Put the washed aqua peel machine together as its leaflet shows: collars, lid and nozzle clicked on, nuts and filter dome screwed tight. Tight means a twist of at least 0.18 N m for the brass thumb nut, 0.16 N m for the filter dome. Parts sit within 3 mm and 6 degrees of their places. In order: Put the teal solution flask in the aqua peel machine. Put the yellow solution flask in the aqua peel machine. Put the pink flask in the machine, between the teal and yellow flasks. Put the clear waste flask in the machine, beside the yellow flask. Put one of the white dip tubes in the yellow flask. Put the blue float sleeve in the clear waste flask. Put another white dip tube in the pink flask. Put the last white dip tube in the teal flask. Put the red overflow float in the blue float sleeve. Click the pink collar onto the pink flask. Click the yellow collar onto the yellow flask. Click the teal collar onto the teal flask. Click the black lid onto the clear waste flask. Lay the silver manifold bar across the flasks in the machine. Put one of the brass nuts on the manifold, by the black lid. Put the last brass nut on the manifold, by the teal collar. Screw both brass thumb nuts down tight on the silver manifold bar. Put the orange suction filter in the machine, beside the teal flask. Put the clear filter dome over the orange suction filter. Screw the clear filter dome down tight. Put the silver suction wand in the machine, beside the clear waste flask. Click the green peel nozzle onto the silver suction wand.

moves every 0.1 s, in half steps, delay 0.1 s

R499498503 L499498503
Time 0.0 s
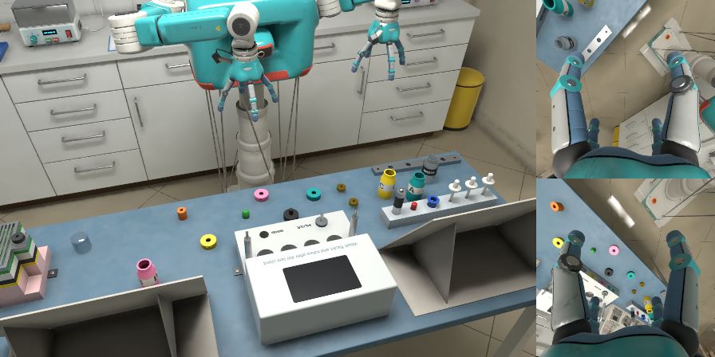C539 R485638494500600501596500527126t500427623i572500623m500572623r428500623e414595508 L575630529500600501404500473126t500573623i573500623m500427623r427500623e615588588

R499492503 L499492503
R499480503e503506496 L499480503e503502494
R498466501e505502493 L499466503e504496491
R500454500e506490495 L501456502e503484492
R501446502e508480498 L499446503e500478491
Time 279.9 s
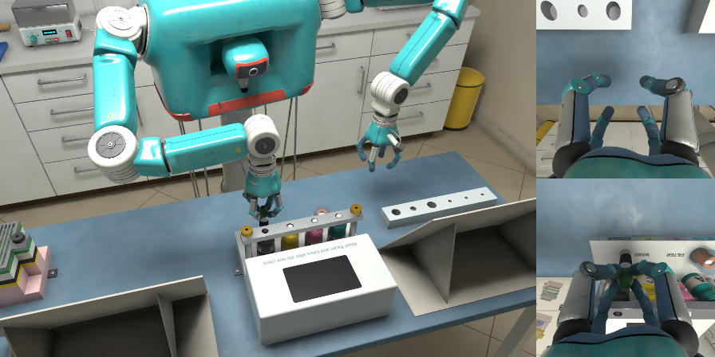C539 R494674430499600499586501449018t500484621i516500620m500515620r484500620e423623421 L569673476500600501449501414055t500534623i534500623m500466623r466500624e609569510

hold
R499494503
R499480503
R498464501t500495501i504500501m500505501r495500501
R495446503t500486502i514500502m500515502r486500502
R489436506t500485503i515500503m500516503r485500503
R473448509i513500502r488500502e480464483
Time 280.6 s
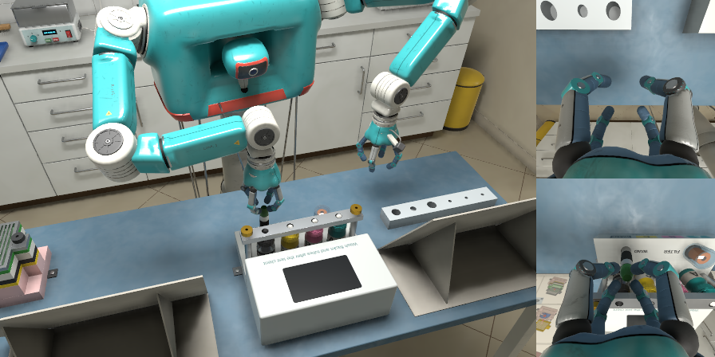C539 R494667430499600499586500449030t500478621i521500621m500521621r479500621e423620419 L569673476500600501449501414055t500534623i534500623m500466623r466500624e609569510

R457470513t500495501m500507501r493500501e461462482
R436492520i504500501e443482489
R418510525502500499500t500498500
R407520530t500499500
R403522530r499500500
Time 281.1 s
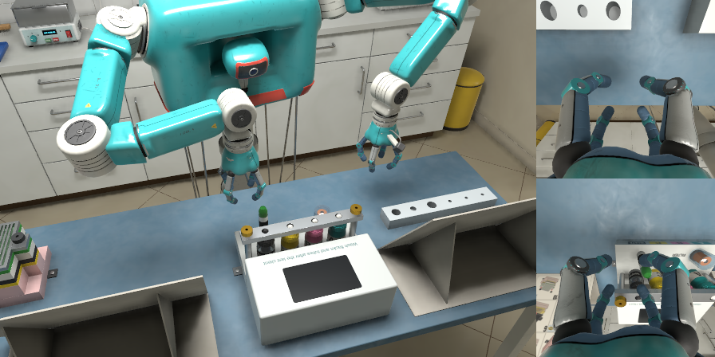C539 R480661434499600499586500449053t500467623i534500623m500533623r467500623e410615417 L569673476500600501449501414055t500534623i534500623m500466623r466500624e609569510

R403524530
R405526529
R408526527
R419526526503500501500
R442526519
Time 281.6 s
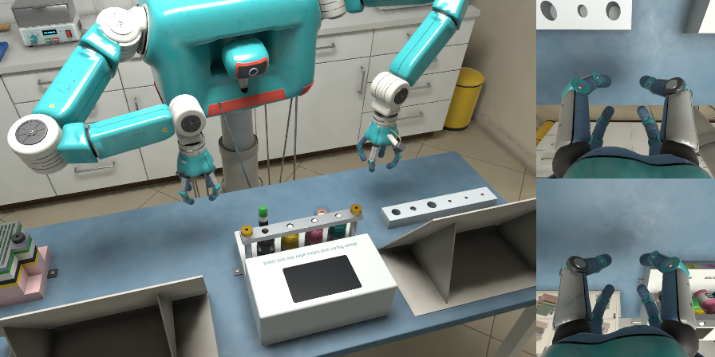C539 R454668441500600499586500449054t500466623i534500623m500534623r466500623e384617423 L569673476500600501449501414055t500534623i534500623m500466623r466500624e609569510

R467524510
R487514505
hold
hold
hold
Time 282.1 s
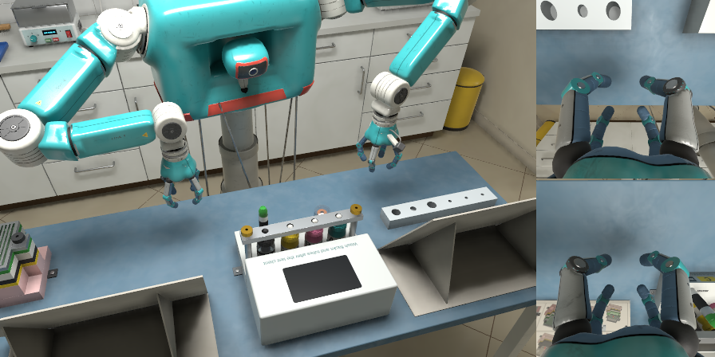C539 R445674444499600501586501449054t500466623i534500623m500534623r466500623e374617427 L569673476500600501449501414055t500534623i534500623m500466623r466500624e609569510

hold
hold
hold
hold
hold
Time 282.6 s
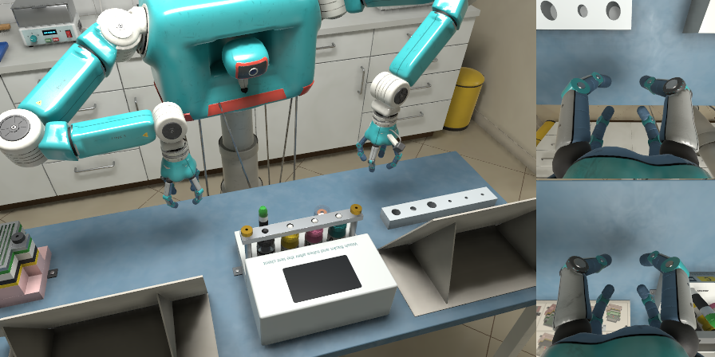C539 R445674444499600501586501449054t500466623i534500623m500534623r466500623e375617427 L569673476500600501449501414055t500534623i534500623m500466623r466500624e609569510

hold
hold
hold
hold
hold
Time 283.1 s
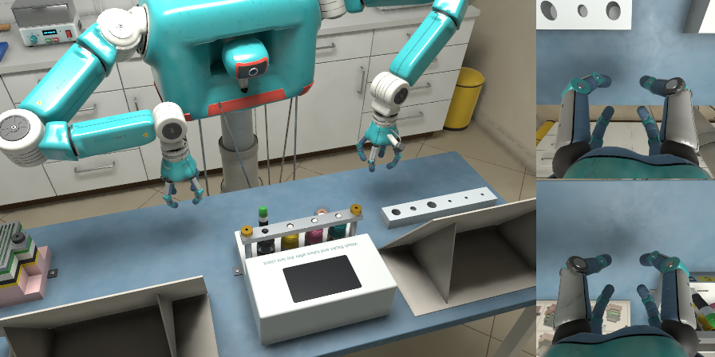C539 R445674444499600501586501449054t500466623i534500623m500534623r466500623e375617427 L569673476500600501449501414055t500534623i534500623m500466623r466500624e609569510

done
